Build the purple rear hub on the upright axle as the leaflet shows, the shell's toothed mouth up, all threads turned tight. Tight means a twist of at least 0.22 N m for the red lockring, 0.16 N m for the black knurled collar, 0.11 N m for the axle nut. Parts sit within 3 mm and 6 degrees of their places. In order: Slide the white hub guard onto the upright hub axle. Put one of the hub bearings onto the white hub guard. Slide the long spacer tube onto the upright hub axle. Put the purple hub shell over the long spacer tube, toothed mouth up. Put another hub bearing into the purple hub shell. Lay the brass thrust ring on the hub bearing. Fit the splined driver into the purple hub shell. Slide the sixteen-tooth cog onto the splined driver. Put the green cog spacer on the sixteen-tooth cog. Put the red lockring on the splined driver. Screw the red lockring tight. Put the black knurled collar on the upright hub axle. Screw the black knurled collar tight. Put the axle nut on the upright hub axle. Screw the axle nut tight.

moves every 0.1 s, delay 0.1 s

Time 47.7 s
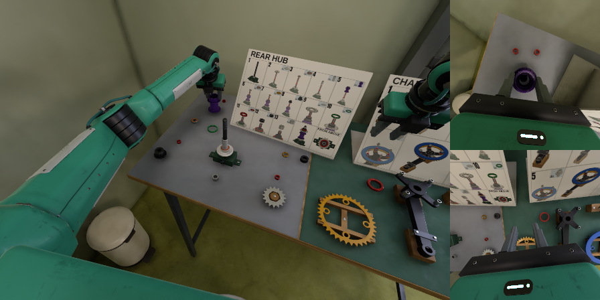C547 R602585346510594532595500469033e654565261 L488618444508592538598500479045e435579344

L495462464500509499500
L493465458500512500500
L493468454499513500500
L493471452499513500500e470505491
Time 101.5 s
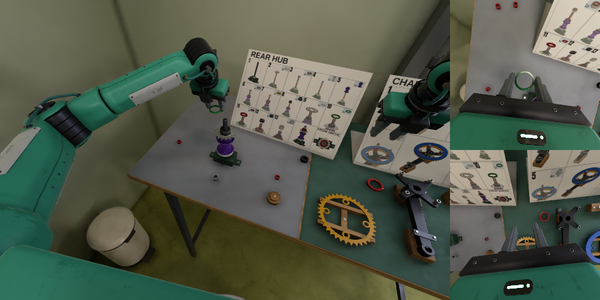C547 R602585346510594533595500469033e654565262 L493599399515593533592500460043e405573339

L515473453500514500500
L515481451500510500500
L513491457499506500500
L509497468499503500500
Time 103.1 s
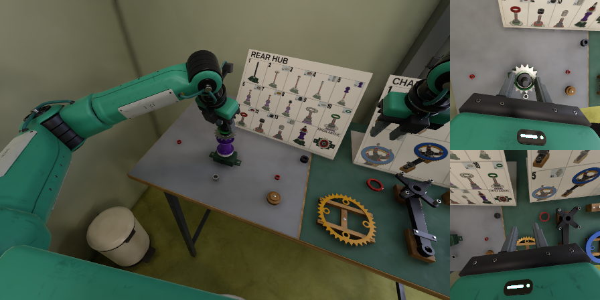C547 R602585346510594533595500469033e654565262 L502600372522593529580500439043e402576338

L499505499
hold
hold
L499502499499500500510
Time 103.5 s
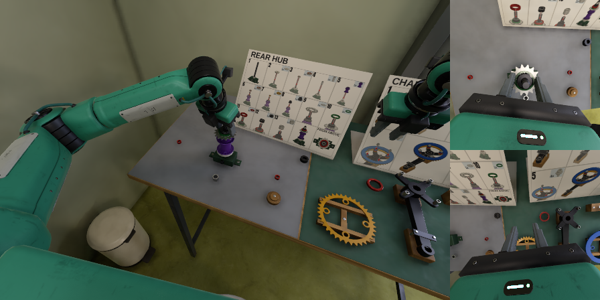C547 R602585346510594533595500469033e654565262 L502602372522593529580500439043e402577338

L499501499499500500514
hold
R500500499500498500505 L499497499
R505509498497490501500 L498486497501501500500
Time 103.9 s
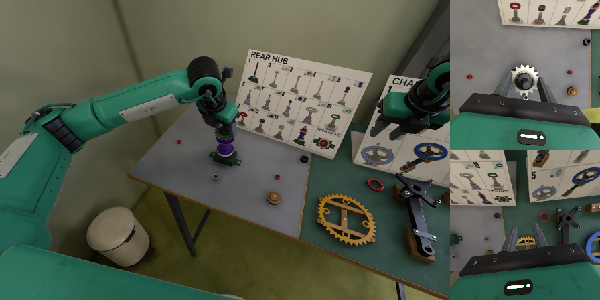C547 R602585346510594533595500470033e654565262 L501603372522593528580500439057e402577337

R511519497494480501508 L496473496502501499500
R517529495491471501500 L493460496504503497500
R521536495489465501509 L490452496506506495506
R522540495489462499500 L487449497508509492500
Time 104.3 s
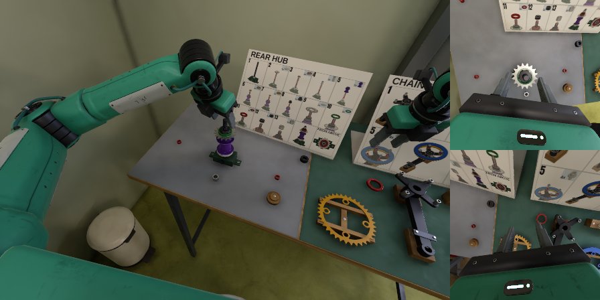C547 R608595345500597524600499502054e655567257 L499590371525591532577500437057e400573338

R522540495489462498506 L484451499511511489510
R522541495490464496500 L480457500515516483500
R521541496492467495505 L479467499518520477508
R517542496494472495500 L478493498518523473500
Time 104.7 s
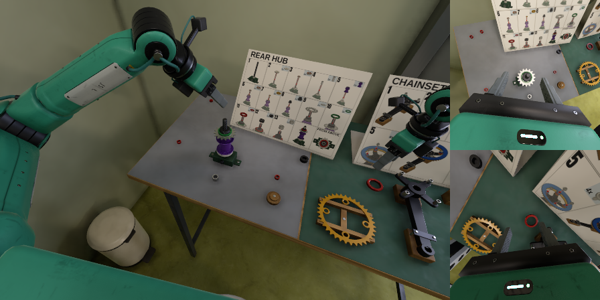C547 R618613344496600507585500553066e656571254 L493571370550577540563500422078e387569331

R513541496495478496500 L480519496516523472505e442532437
R509534498497486497500 L484535496513520473500
R505524499499494498500 L488541496509517476505
R502512499 L494545497507515478500
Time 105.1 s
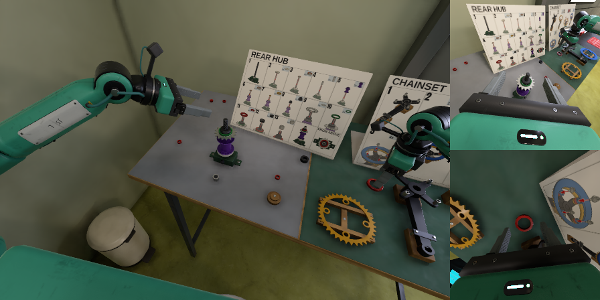C547 R624629343500600500567500575066e655575255 L486579369584543532536500407089e365580308

R500504499500500500500 L500545498506513480503
L510543500504511483500
L520538501503509486500
L524527501502506491500
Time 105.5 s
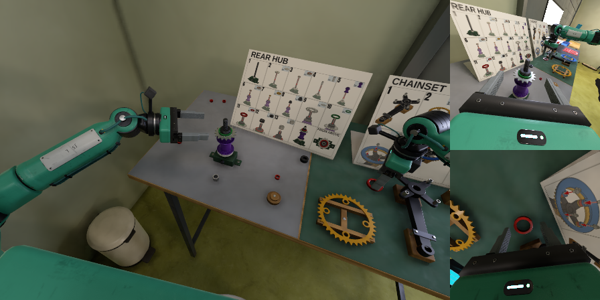C547 R624631343500600500566500575066e655576255 L487598369597517518518499402092e365599297

L522515500501503496500
L513505499
hold
hold
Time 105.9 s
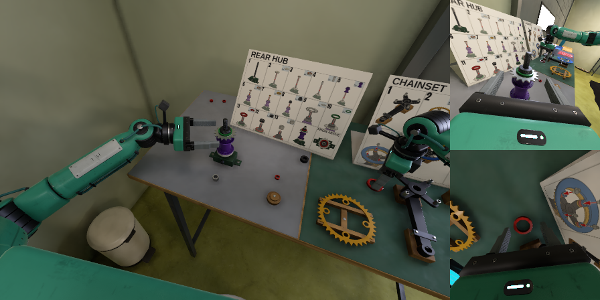C547 R624631343500600500566500575066e655576255 L494604370598511514514499401092e374612298

hold
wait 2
R500499499 L500500499
R501499499
hold
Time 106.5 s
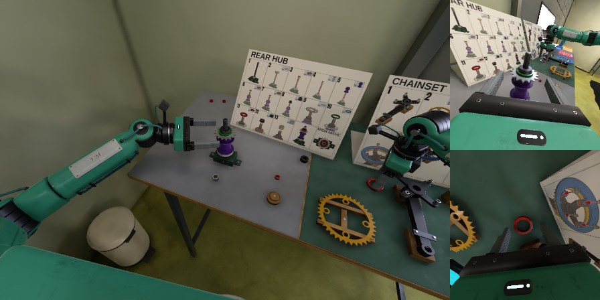C547 R624631343500600500566500575066e655576255 L494604370598511514514499401092e374611298

L500499499
hold
hold
R499501499
R499503498
